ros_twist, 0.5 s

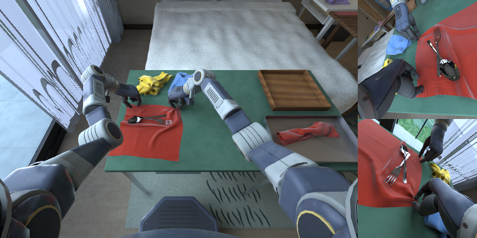R 573 12 813, 0 -1 -100, 29 96 -1, 0, tips 16 37 122, 16 57 123, 7 44 70, -10 40 62, -21 40 57. L 584 227 815, 0 1 -100, -30 95 1, 11, tips 15 -28 124, 16 -64 125, 6 -43 74, -10 -40 66, -21 -39 59. Base. Head 0 57. Camera 69 0 1452, 56 0 -83, 0 -100 0

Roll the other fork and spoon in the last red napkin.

right_twist: {linear: {x: 0.004, y: 0.004, z: -0.002}, angular: {x: 0.00, y: 0.00, z: 0.00}}
right_gripper: {position: 0.000}
right_thumb: {thumb_x: 0.002, thumb_y: 0.019, thumb_z: -0.006}
right_index: {index_x: 0.002, index_y: -0.020, index_z: -0.006}
right_middle: {middle_x: 0.002, middle_y: 0.000, middle_z: -0.009}
right_ring: {ring_x: 0.001, ring_y: 0.002, ring_z: -0.008}
right_little: {little_x: -0.001, little_y: 0.002, little_z: -0.006}
left_twist: {linear: {x: 0.001, y: -0.006, z: 0.000}, angular: {x: 0.00, y: 0.00, z: 0.00}}
left_gripper: {position: 0.000}
left_thumb: {thumb_x: 0.002, thumb_y: -0.028, thumb_z: -0.006}
left_index: {index_x: 0.003, index_y: 0.028, index_z: -0.006}
left_middle: {middle_x: 0.000, middle_y: 0.000, middle_z: -0.006}
left_ring: {ring_x: 0.002, ring_y: 0.000, ring_z: -0.004}
left_little: {little_x: -0.002, little_y: 0.000, little_z: -0.004}
cmd_vel: {linear: {x: 0.000, y: 0.000}, angular: {z: 0.000}}
head: {pan: 0.00, tilt: 0.00}
